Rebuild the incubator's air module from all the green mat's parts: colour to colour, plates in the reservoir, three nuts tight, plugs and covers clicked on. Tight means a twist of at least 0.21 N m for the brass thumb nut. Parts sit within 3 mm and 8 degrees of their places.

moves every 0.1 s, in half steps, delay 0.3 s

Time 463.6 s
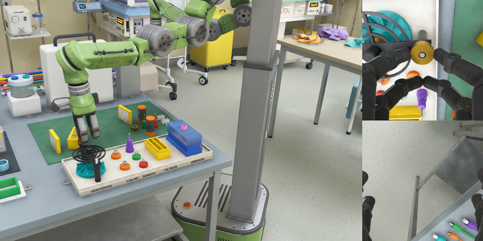C525 R473632730501600500466500406126t518426647i518574647m482574647r482426647e542593707 L433637509508600504457500590025t520519646i518479647m482494642r482508642e481573562

L476456522500460500500t499503501i500498500m500487504r500512504
L449462540499424503500t499500501m500491503r500508503
L435482548497404503500r500505501
L430502552495396504500m500497501
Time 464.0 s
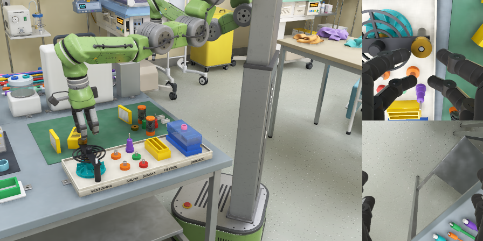C525 R473632730501600500466500406126t518426647i518574647m482574647r482426647e542593707 L431631510508600504452500588032t519525646i518476646m482483644r482517645e481571562

L430518554495394504500r500502500
L430528552492394503500
L431540551492396501500
L435544550492404501500
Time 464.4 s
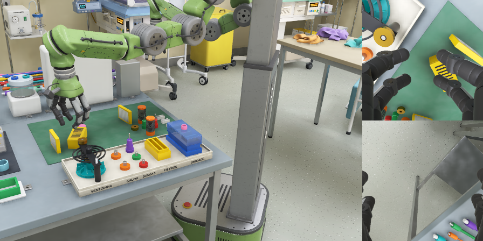C525 R473632730501600500466500406126t518426647i518574647m482574647r482426647e542593707 L416629521502600505406500533032t518524647i518476646m482477647r482523646e476573565

L452538537494426502500
L470530524499450503500
L487516511501474502500
L499502503
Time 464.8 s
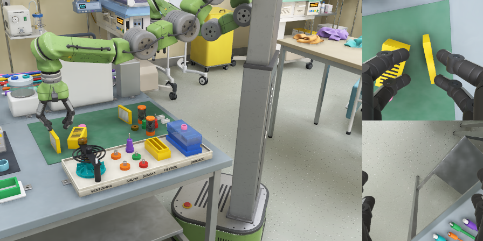C525 R473632730501600500466500406126t518426647i518574647m482574647r482426647e542593707 L402638531500600500408500461032t518524647i518476646m482477647r482524646e468578571

L503496501
hold
L503500501t500497500i500502500m500503500r500498500
L502512499t500495500i500504500m500505500r500496500
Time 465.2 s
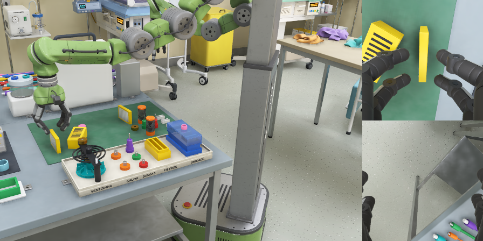C525 R473632730501600500466500406126t518426647i518574647m482574647r482426647e542593707 L398641533500600500416500446032t518524647i518476646m482477647r482524646e465578572

L501524497
L504528499t500499500i500501500m500501500r500499500
L503520501t500492498i500511497m500512496r500489497
L503510501t500499500i500501500m500501500r500499500
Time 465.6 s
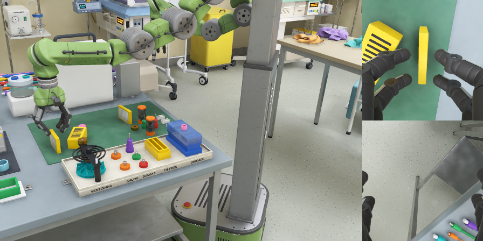C525 R473632730501600500466500406126t518426647i518574647m482574647r482426647e542593707 L398643533500600500416500446026t518520647i518478646m482479647r482521646e465578572

Lt500494498i500508498m500509497r500492498
Lt500503501i500497502m500495502r500503502
hold
hold
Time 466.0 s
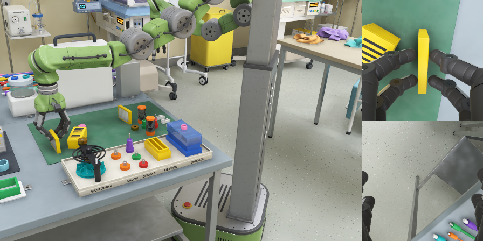C525 R473632730501600500466500406126t518426647i518574647m482574647r482426647e542593707 L398647533500600500416500446016t518516646i518484645m482486645r482516645e465579572

hold
Lt500496500i500504500m500504500r500496500
L503498503t500495500i500506500m500505500r500495500
Lm500505500r500494500
Lt500495500i500506500m500505500r500494500
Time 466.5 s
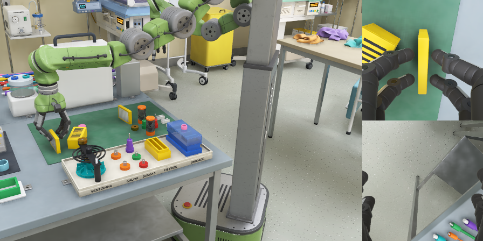C525 R473632730501600500466500406126t518426647i518574647m482574647r482426647e542593707 L398647533500600500416500446020t518518646i518482647m482482647r482518647e465579572

Lt500495500i500506500m500505500r500494500
Lt500498499i500504498m500504498r500496498
Lt500484491i500525486m500525486r500475486
Lt500471481i500542469m500542470r500459470
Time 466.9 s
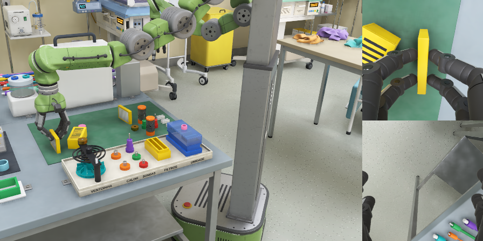C525 R473632730501600500466500406126t518426647i518574647m482574647r482426647e542593707 L398647533500600500416500446010t518513647i518487647m482486647r482513647e465579572

L503496501t500464474i500548459m500548460r500452459
L503488501t500465476i500547461m500547462
L503484501r500453461
Lt500467477r500454462
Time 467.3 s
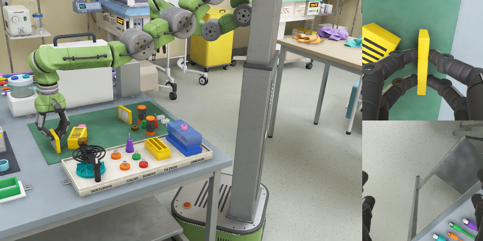C525 R473632730501600500466500406126t518426647i518574647m482574647r482426647e542593707 L398648533500600500416500446005t518511646i518489646m482489646r482510646e465579572

hold
hold
L515476499
L529452498
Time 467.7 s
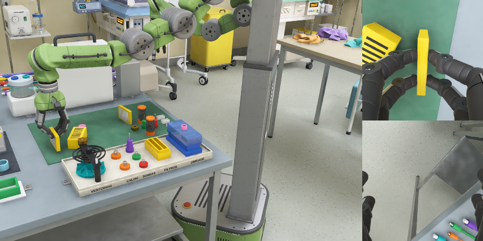C525 R473632730501600500466500406126t518426647i518574647m482574647r482426647e542593707 L398646533500600500416500446005t518510645i518489646m482489645r482510645e465579572

L560436495500502500500
L590430490
L614436485
L624446484501502497500
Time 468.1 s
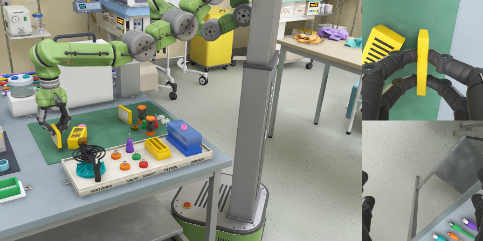C525 R473632730501600500466500406126t518426647i518574647m482574647r482426647e542593707 L401641532499600500416499446005t518510645i518489646m482489645r482510645e468581573

L630456484500504496500
L633462485
L635468484
L634474482502502495500
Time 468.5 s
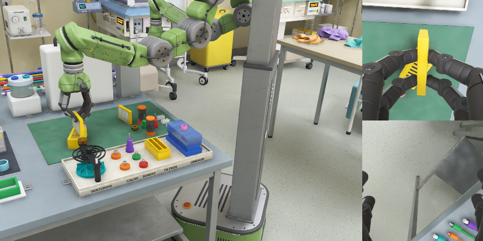C525 R473632730501600500466500406126t518426647i518574647m482574647r482426647e542593707 L423628529499600499415498447005t518510645i518489646m482489645r482510645e483586575

L636486482502504495500
L637504483
L627530485500502496500
L608552486
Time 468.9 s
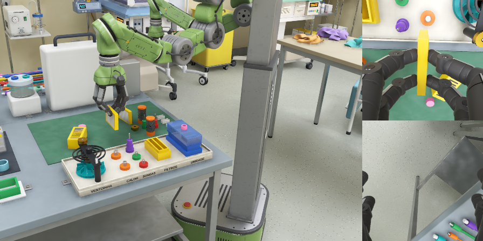C525 R473632730501600500466500406126t518426647i518574647m482574647r482426647e542593707 L452621525500600499414499449005t518510645i518489646m482489645r482510645e500585579

L571558491
L537552497
L515530499
hold
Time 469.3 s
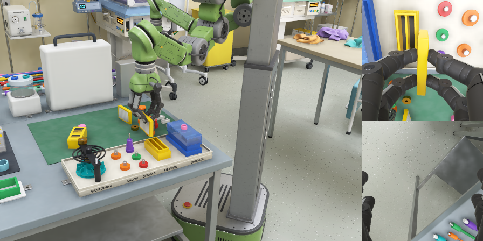C525 R473632730501600500466500406126t518426647i518574647m482574647r482426647e542593707 L478626521501600500413501450004t518510645i518489646m482489645r482510645e513588585

hold
hold
hold
hold
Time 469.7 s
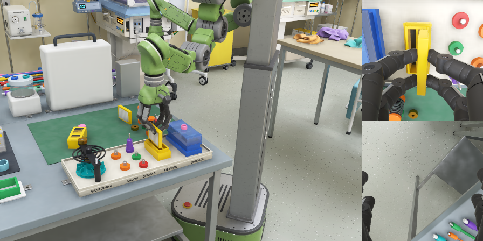C525 R473632730501600500466500406126t518426647i518574647m482574647r482426647e542593707 L483633521502600500413502450004t518510645i518489646m482489645r482510645e515593587

L503500501
hold
L503500501
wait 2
L501502502
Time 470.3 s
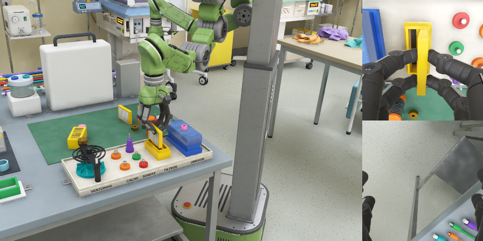C525 R473632730501600500466500406126t518426647i518574647m482574647r482426647e542593707 L483634521502600500413502450004t518510645i518489646m482489645r482510645e515593587

L501504502500498500500
L501508502500496500500
L503510501
L503514501
L503516501
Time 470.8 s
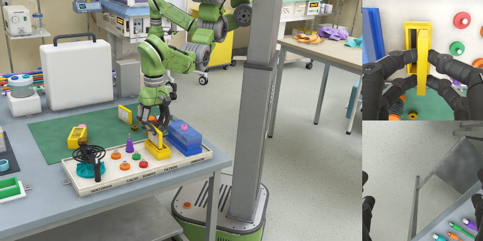C525 R473632730501600500466500406126t518426647i518574647m482574647r482426647e542593707 L483635521502600500414502449004t518510645i518489646m482489645r482510645e515593587

L503522501
L503526501
L503522501
hold
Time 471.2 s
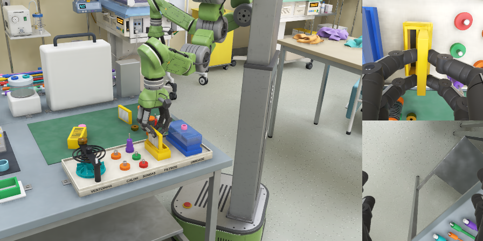C525 R473632730501600500466500406126t518426647i518574647m482574647r482426647e542593707 L483637521502600499414501449004t518510645i518489646m482489645r482510645e515595587

hold
hold
L503524501
L503532501
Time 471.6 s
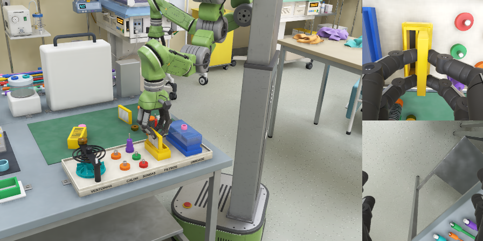C525 R473632731500600500466500406126t518426647i518574647m482574647r482426647e542593707 L483638521502600499414501449004t518510645i518489646m482489645r482510645e515596587

L503536501
L503536501
L503536501
L503536503
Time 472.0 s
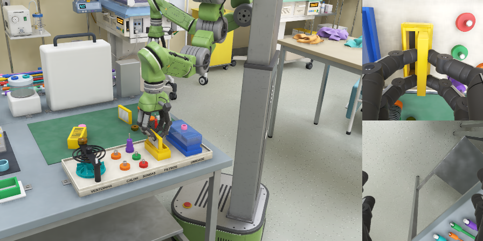C525 R473632731501600500466500406126t518426647i518574647m482574647r482426647e542593707 L483640521502600499414501449004t518510645i518489646m482489645r482510645e515596587

L504536505
L504534505
L504532505
hold
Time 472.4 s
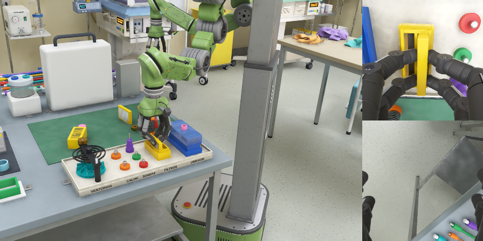C525 R473632730501600500466500406126t518426647i518574647m482574647r482426647e542593707 L483644521502600499414501449004t518510645i518489646m482489645r482510645e516599588

hold
L503514503502502499500t500474484i500539474m500538475r500462474
L501498502500502500500t500491496i500515494m500515494r500485494
L500496500t500501500i500500501m500500501r500499500
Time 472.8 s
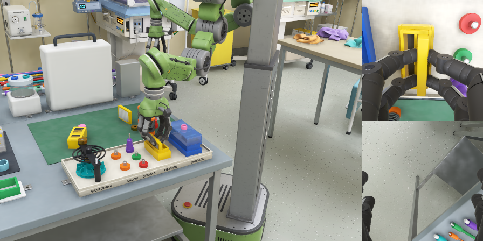C525 R473632731500600500466500406126t518426647i518574647m482574647r482426647e542593707 L483644521501600498414500449004t518510645i518489645m482489645r482510645e516599588

Lt500501500i500499500m500499500r500501500
Lt500502499i500500499m500499499
L503494501t500502500i500499499m500499499r500501499
L502476499t500503500i500498499m500498499r500502499
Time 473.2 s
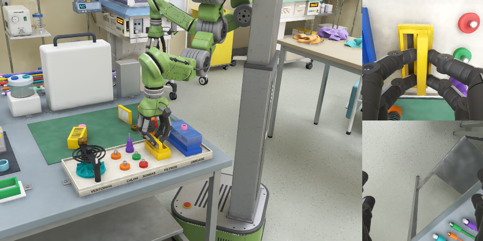C525 R473632730501600500466500406126t518426647i518574647m482574647r482426647e542594707 L483643521501600499414500449008t518512645i518487647m482487646r482511646e516599588

L496458506
L473454538500496500500t500501500i500498500r500503500
Re500502500 L445458571500492500500t500502501i500497501m500498501r500504501e497478531
L428474593501490502500t500502501m500498501
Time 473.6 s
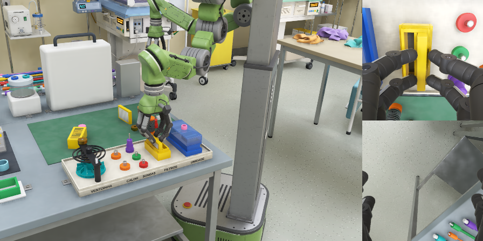C525 R473632730501600500466500406126t518426647i518574647m482574647r482426647e542593707 L482640521501600498414500449013t518514645i518486646m482485645r482513645e516598588

L419490603503490501500t500503501m500498501r500503501
L414502607503488501500m500498501
L415504604503488503500i500499500
L418510601503488503500
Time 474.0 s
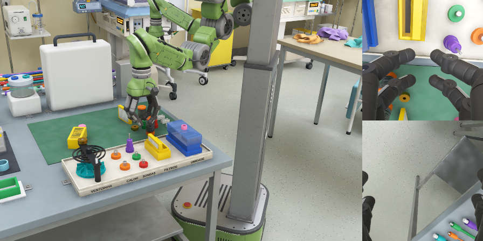C525 R473632730501600500466500406126t518426647i518574647m482574647r482426647e542593707 L470633537501600498417500444018t518517646i518483646m482483646r482517646e515594594

L424514594503490503500
L442512575503492501500
L461508551503494501500
L480504527
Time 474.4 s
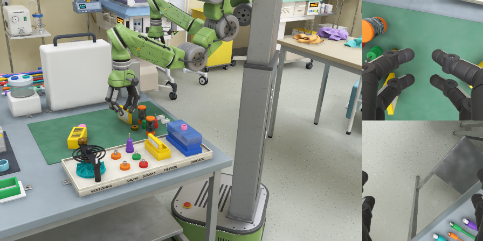C525 R473632730501600500466500406126t518426647i518574647m482574647r482426647e542594707 L451634559501600499422500437020t518518646i518482647m482482647r482518646e513597599

hold
hold
hold
hold
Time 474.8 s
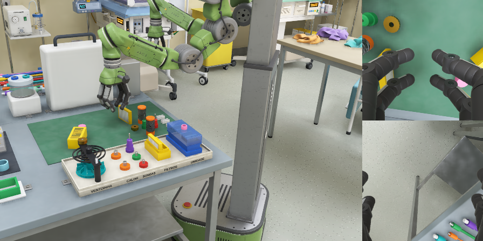C525 R473632730501600500466500406126t518426647i518574647m482574647r482426647e542594707 L444636569501600500424500435020t518518646i518482647m482482647r482518646e509599600

hold
L500500500
hold
hold
hold
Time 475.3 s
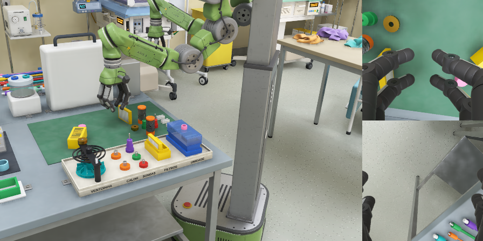C525 R473632730501600500466500406126t518426647i518574647m482574647r482426647e542594707 L444636569500600500424500435020t518518646i518482647m482482647r482518646e509599600

B500496500
B500484499
B501469499
B502459499
B501457499
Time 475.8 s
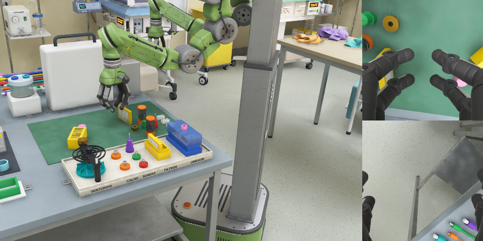C525 R473632730501600500466500406126t518426647i518574647m482574647r482426647e542594707 L444636569500600500424500435020t518518646i518482647m482482647r482518646e509599600

B501464499
B501478499
hold
hold
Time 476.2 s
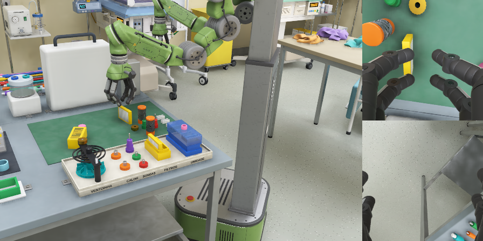C525 R478632747501600500466500406126t518426647i518574647m482574647r482426647e547594723 L448636585500600500424500435020t518518646i518482647m482482647r482518646e514599616

hold
hold
hold
hold
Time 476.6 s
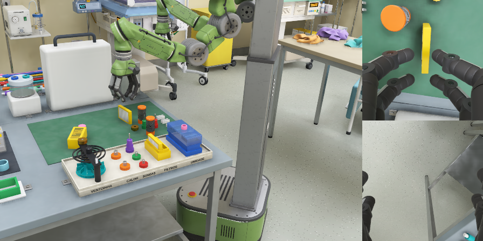C525 R480632752501600500466500406126t518426647i518574647m482574647r482426647e549594728 L450636591500600500424500435020t518518646i518482647m482482647r482518646e515599621

hold
hold
hold
hold
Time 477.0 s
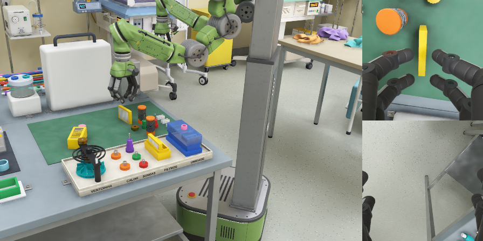C525 R480632752501600500466500406126t518426647i518574647m482574647r482426647e549594728 L450636590500600500424500435020t518518646i518482647m482482647r482518646e516599621

L500524496
L500546496
L501550497
L502542499
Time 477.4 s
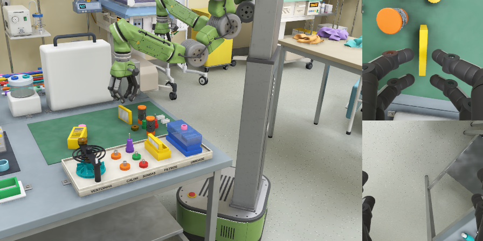C525 R480632751501600500466500406126t518426647i518574647m482574647r482426647e549594728 L450636590500600500424500435020t518518646i518482647m482482647r482518646e516599621

L503524501
hold
hold
hold
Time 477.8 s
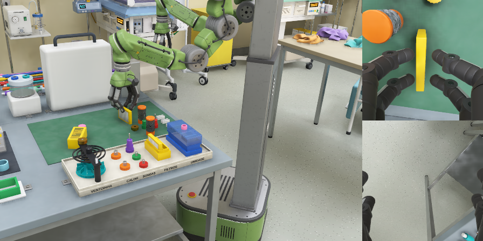C525 R480632751501600500466500406126t518426647i518574647m482574647r482426647e549594728 L450647589501600500424501435020t518518646i518482647m482482647r482518646e516605621

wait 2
L503500501
hold
L503498501500502500500
hold
